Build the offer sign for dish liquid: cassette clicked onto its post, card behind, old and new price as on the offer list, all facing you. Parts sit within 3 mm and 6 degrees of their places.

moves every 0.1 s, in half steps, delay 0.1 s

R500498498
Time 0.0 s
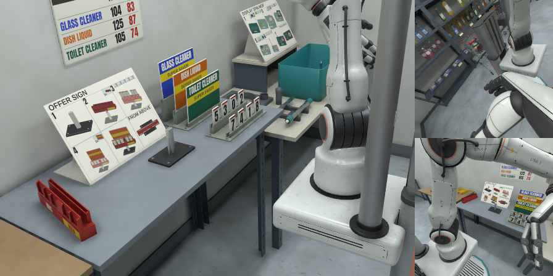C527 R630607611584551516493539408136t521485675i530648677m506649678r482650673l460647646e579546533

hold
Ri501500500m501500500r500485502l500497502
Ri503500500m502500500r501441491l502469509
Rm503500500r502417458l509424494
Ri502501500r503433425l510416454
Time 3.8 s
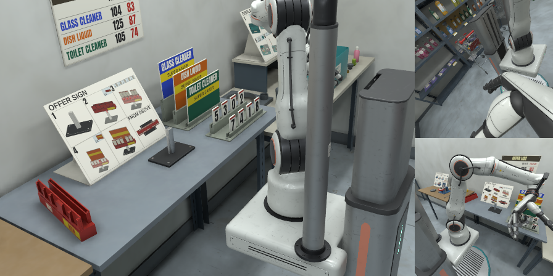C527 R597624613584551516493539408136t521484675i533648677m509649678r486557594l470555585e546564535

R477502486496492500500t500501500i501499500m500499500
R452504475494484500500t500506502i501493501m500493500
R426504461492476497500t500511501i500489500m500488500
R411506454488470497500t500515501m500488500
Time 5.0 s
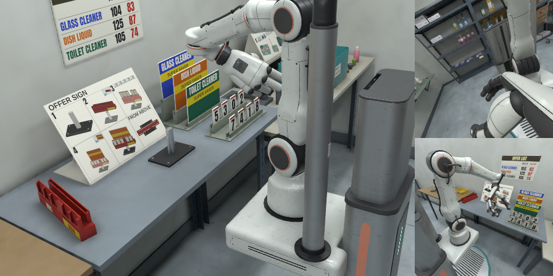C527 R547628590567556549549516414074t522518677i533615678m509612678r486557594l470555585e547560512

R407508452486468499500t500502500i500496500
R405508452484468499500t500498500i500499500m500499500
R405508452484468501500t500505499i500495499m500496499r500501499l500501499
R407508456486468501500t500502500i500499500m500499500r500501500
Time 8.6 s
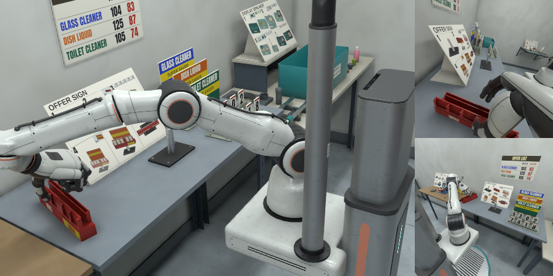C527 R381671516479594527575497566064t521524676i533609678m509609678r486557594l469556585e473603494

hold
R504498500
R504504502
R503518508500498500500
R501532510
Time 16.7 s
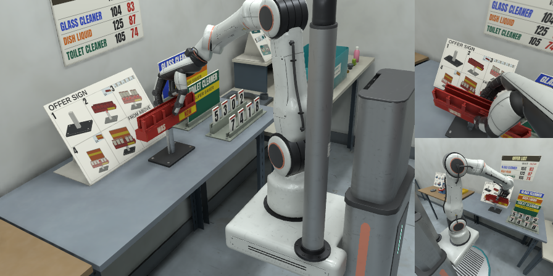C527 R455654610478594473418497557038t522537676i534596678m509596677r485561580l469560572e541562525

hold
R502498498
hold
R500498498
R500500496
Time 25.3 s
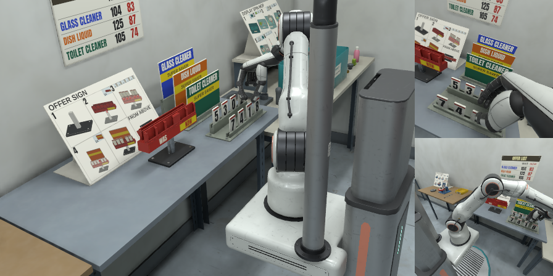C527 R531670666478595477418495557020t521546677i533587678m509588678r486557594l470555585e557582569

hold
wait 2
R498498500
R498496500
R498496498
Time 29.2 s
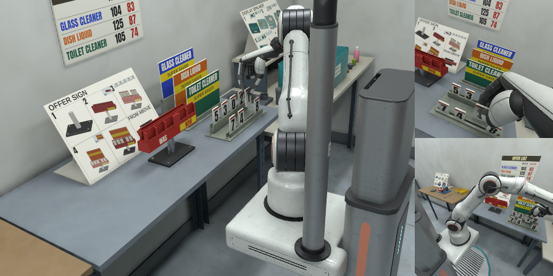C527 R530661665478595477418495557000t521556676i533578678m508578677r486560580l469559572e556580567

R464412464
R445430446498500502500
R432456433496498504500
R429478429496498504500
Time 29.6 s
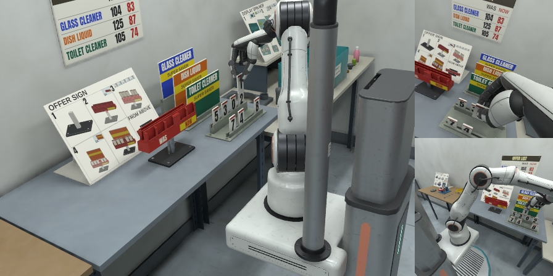C527 R520644656477594477418494557000t521557676i533578678m508578677r486560579l469559572e553573556

R423488425494500504500
R423488423494500504500
R425488425
R425486425496500504500
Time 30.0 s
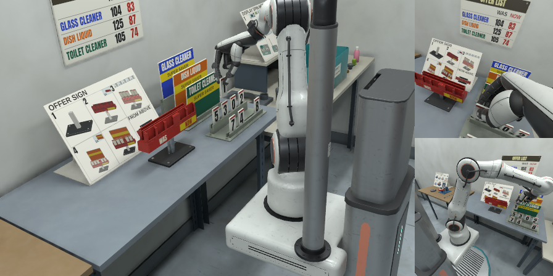C527 R503641639475593473418494557000t521557676i533578678m508578677r486560579l469559572e548566542

R425488425496500504500
R423488425496500504500
R425488425498500504500
R423488423498500504500
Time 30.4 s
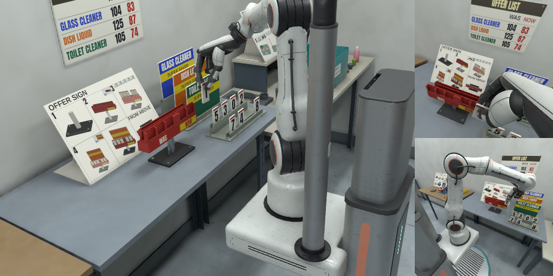C527 R484638621473592471418494558000t521557676i533578678m508578677r486560579l469559572e545561525

R425488425496500504500
R427488427496498506500
R425488425
R425488427498500504500
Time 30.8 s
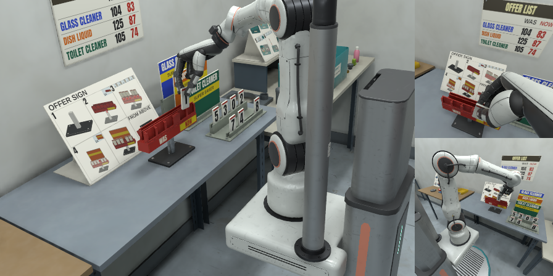C527 R469637607471590469418494557000t521557676i533578678m508578677r486560579l469559572e546561517

R425488425496500504500
R427490427496500506500
R427498429
R434508435498502504500
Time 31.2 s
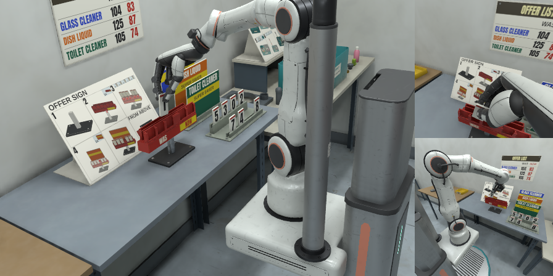C527 R450635588469589466418493557000t521557676i533578678m508578677r486560579l469559572e549560508

R453522453
R474532472
R491522491
R498508500
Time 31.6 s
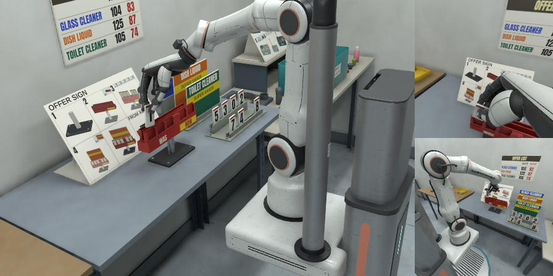C527 R443640581468588466419493558000t521557676i533578678m508578677r486560579l469559572e550561508

R502500500500500502500
R502500500
hold
hold
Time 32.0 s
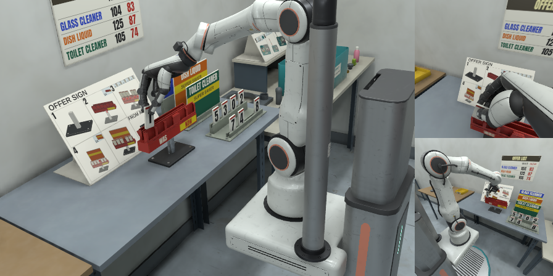C527 R443640581468588466419492558000t521557676i533578678m508578677r486560579l469559572e550561508

hold
hold
R502500502
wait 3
R502500500
R502504500
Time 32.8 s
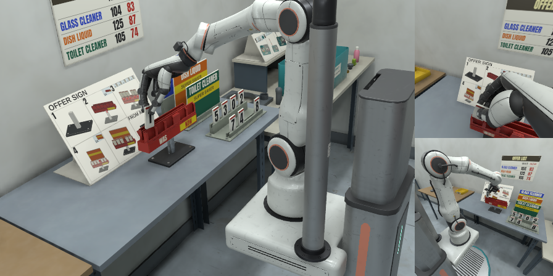C527 R443640582468588466419492558000t521557676i533578678m508578677r486560579l469559572e550561508

R500508500
R498508502
R498508502
R498506502
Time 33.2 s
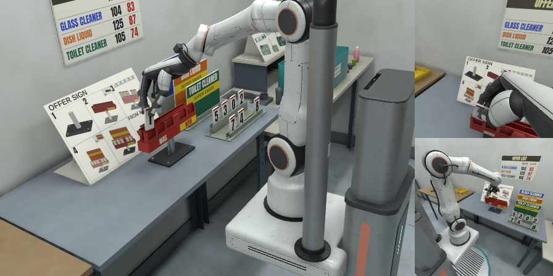C527 R442642582468588466419493558000t521557676i533578678m508578677r486560579l469559572e550560509

R500504502502502500500
R502504504
R502504500504500498500
R500504496508500495500
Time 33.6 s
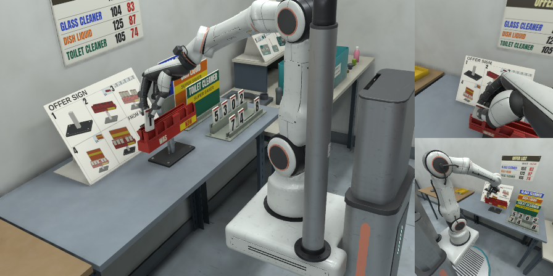C527 R442644583468589467419492558000t521557676i533578678m508578677r486560579l469559572e549560509

R497502492511500493500
R497502490513500493500
R497504490513500493500
R497504490511500493500
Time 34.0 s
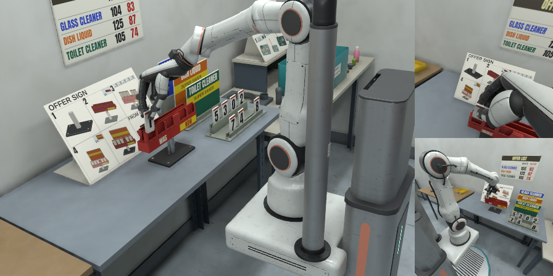C527 R442645581472593474419492558000t521557676i533578678m508578677r486560579l469559572e551561507

R497504492508500497500
hold
hold
hold
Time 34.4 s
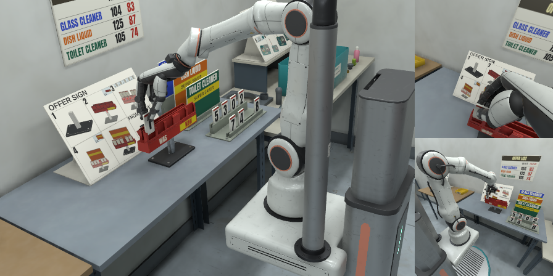C527 R441646580475594478418491557000t521557676i533578678m508578677r486560579l469559572e553561506

R502514500
R502530500
R502534500
R502524500t500510497i499494498m500495498r500501500
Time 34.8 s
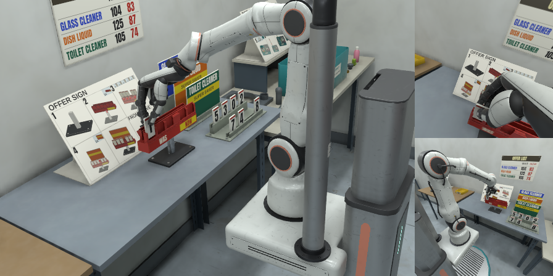C527 R441650580475594478418491557000t521557676i533578678m508578677r486560579l469559572e552561507

R502512500500500500500t500504499i500498499m500498499
Rt500499500i500501500m500501500r500499500
R502500500t500499500i500502500r500499500
Rt500498500i500502500m500502500
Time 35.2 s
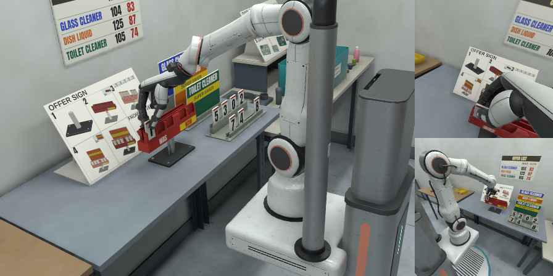C527 R441652580475594478418491557003t521555677i533579678m509579677r486560580l469559572e551561508

Rt500498500i500502500m500502500
Rt500496500i500504500m500504500
Rt500496500i500503500m500503500r500499502l501498503
Rr500499505l500498505
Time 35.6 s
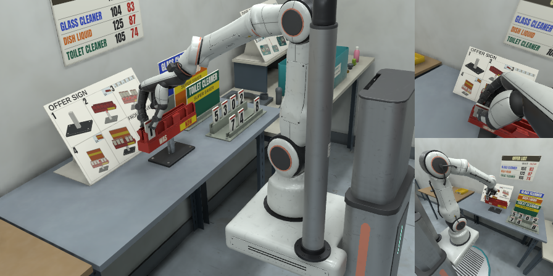C527 R441652580475594478418491557011t521551677i533583678m509583677r486559580l469559573e551561508

Rr500499505l501497505
R500494500t500497500i500502500m500503500r500499509l501498506
R500474500t500496500i500504500m500504500l500500505
R504452504r500499506l500500504
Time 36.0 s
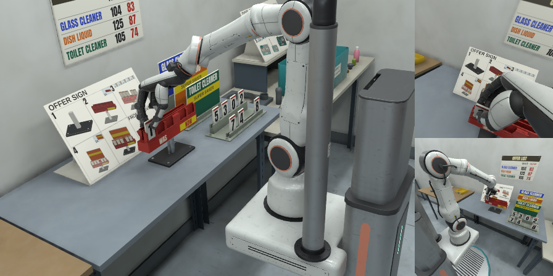C527 R441650580475594478418491557017t521547677i533585678m509586677r486558590l469556581e552561507

R518442523
R537444547r499500502l501500502
R553470570l501500502
R562496584498500498500r500500501
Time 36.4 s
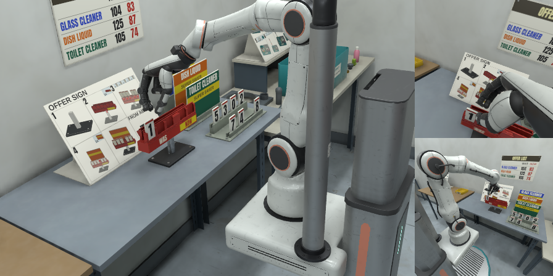C527 R447640587474594479418491557020t521546677i533587678m509587677r486557593l470556583e552561505

R566510589
R566512589
R566512589498500500500
R566512589
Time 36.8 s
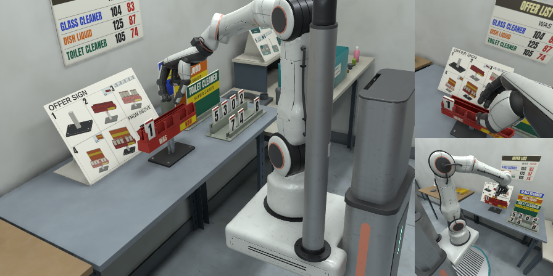C527 R461642606475594478418492557020t521546677i533587678m509587677r486557594l470556584e547560513

R566512587
R564512585500500498500
R566512587
R566510587500500498500
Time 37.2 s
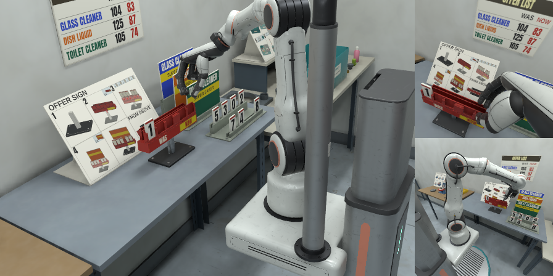C527 R477645628475594477418492557020t521546677i533587678m509587677r486557594l470556584e543563531

R566510589
R564510586
R566510587
R566510587
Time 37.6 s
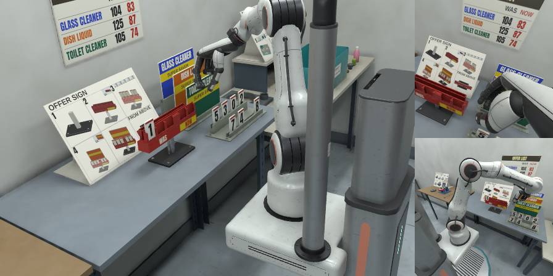C527 R490646645476594476418493557020t521546677i533587678m509587677r486557594l470556584e544566543

R564510585498502498500
R564510585
R564510586500500500500
R564510585
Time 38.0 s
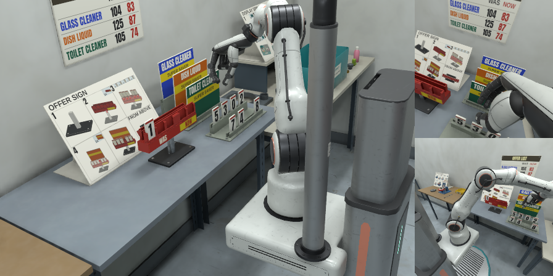C527 R507649667476594475418494557020t521546677i533587678m509587677r486557594l470556584e549579566

R561510580
R561512578
R553532570
R546556559
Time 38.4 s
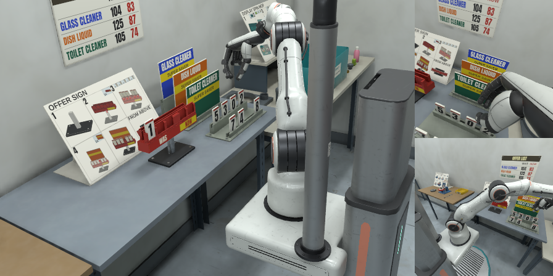C527 R520653684476594475418494557020t521546677i533587678m509587677r486557594l470556584e554596583

R528562538
R513552519
R504528504
hold
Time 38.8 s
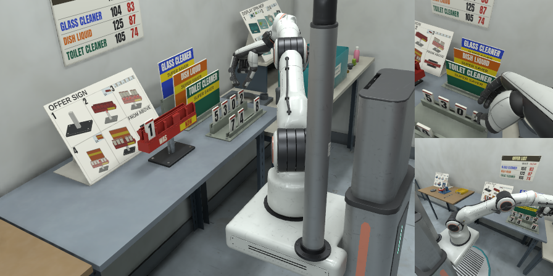C527 R525665690476594475418494557020t521546677i533587678m509587677r486557594l470556584e556606589

hold
hold
hold
hold
R498498496
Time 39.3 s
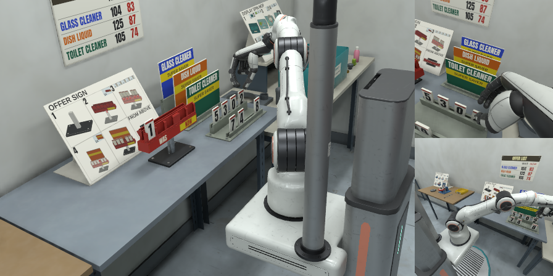C527 R525664690476594475418494557020t521546677i533587678m509587677r486557594l470556584e556605588

hold
hold
hold
R500514496
R500532496
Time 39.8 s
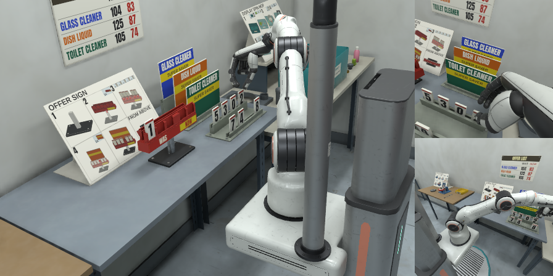C527 R524665689476594475418494557020t521546677i533587678m509587677r486557594l470556584e556605588

R498540496498500500500
R500536496
R500520498
R500504498
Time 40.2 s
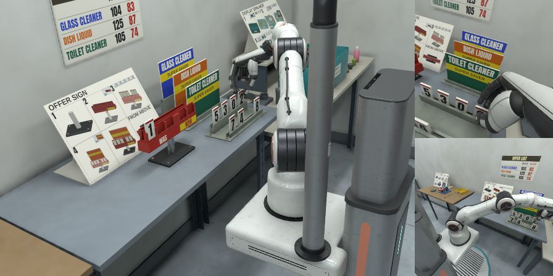C527 R524673689476594474418495557020t521546677i533587678m509587677r486557594l470556584e556606589

hold
Rt501503500i500498500m500498500
Rt501505500i500496500m500496500
Ri500496500
Rt500504500i500496500m500496500
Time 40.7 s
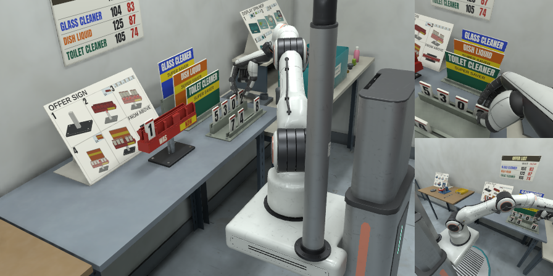C527 R524673689476594474418495557015t521549677i533585678m509585678r486557594l470556584e556606589

Rt500504500i500496500m500496500
Rt500504500i500495500m500496500
Rt500504500i500495500m500496500
Rt500504500i500495500m500496500
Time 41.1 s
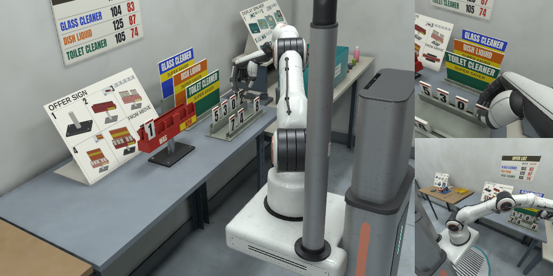C527 R524673689476594474418495557004t522554677i534579678m509580678r486557594l470556584e556606589

Rt500499500i500499500m500495500
Rt500505498i499498499m500499499r500500499
Rt501512496i499496498m500497498r500500496l500500497
Rt501517494i499494497m500496497l501500496
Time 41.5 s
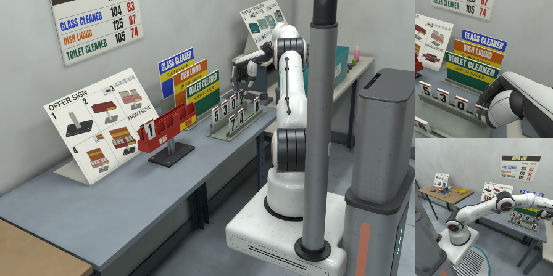C527 R524673689476594475418495557002t522553677i534577678m509577678r486557594l470556584e556606589

R500494496t501515495r500500496l501501496
R500474496i498493498m499494497r500500496l501501496
R500454498r500500496
R500446498r500501496l500501497
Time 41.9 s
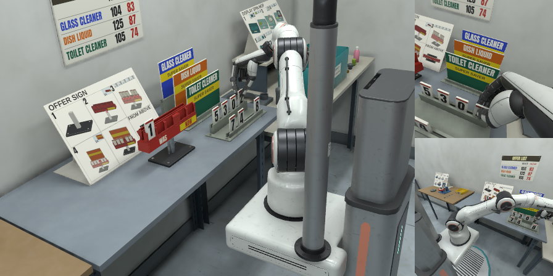C527 R524672689476594474418495557000t522556676i534578678m509578677r486557588l470557579e556606589

R500450498r500501496l500501497
R500468496
R500488496500500500500r499501496l500501497
hold
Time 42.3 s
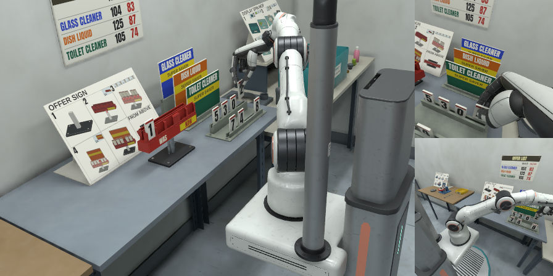C527 R524662689476594475418495557000t521556676i533577678m508578677r486558583l470558575e556605588

hold
R498476496r500502498l500501499
R495450492
R486428477
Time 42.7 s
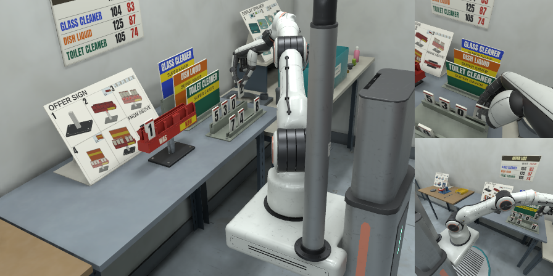C527 R524659689476594475418495557000t521556676i533577678m508578677r486559580l469559573e556603587

R473422460r499502499
R458430443498500500500
R447454428496500502500
R441474420496500504500
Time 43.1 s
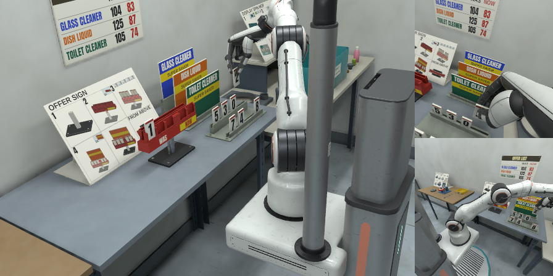C527 R518645681476594475418495557000t521556676i533577678m508578677r485561579l469560572e553593580

R440482416496500504500
R440486416496500504500
R440488416496498502500
R440488416496498502500
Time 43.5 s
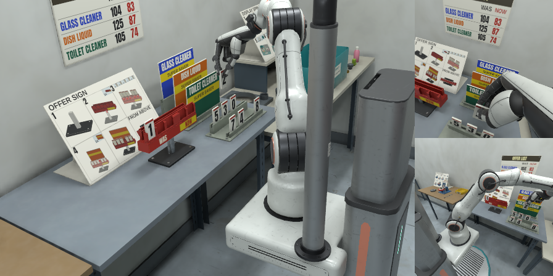C527 R503641661473592472419494558000t521556676i533577678m508578677r485561579l469560572e547574560

R438488416496500504500
R438486414496500504500
R438486416496500504500
R437488418496500504500
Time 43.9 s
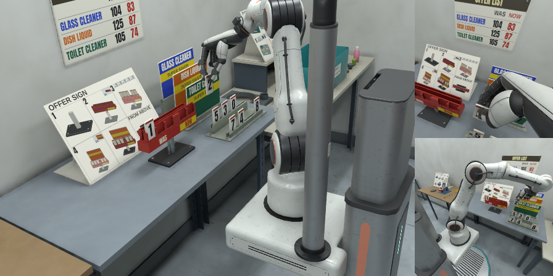C527 R490639645472591470419494558000t521556676i533577678m508578677r485561579l469560572e545568548

R438488416496500502500
R438488414496498502500
R438488414496498504500
R439488418496500504500
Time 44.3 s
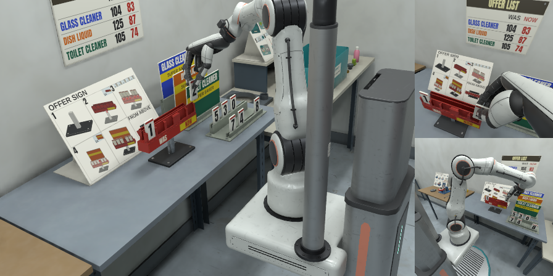C527 R474637624470589467419494558000t521556676i533577678m508578677r485561579l469560572e543562530

R441486418496500504500
R439488418496500504500
R439490418496500504500
R441498420496500504500
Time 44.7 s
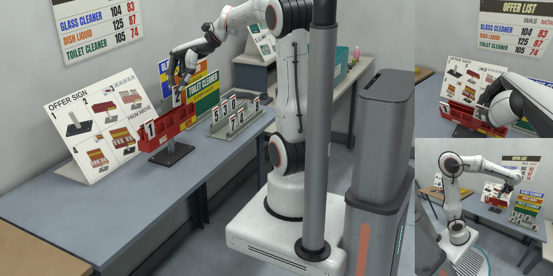C527 R462635608468588465419494558000t521556676i533577678m508578677r485561579l469560572e544561520

R447510426496500504500
R463524449
R480530473
R493520489
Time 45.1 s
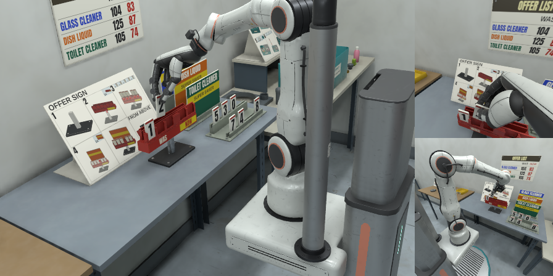C527 R450638593467587463419494558000t521556676i533577678m508578677r485561579l469560572e547560513

hold
R502500500
hold
hold
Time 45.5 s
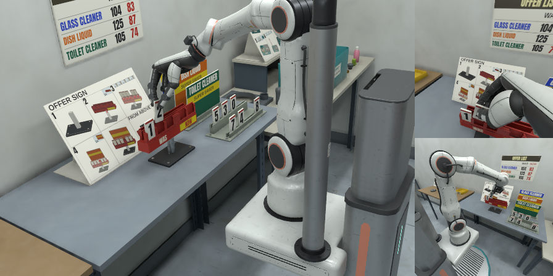C527 R449640592466586463419494558000t521556676i533577678m508578677r485561579l469560572e547560513

hold
R502498500
R502498502
hold
R502500500
hold
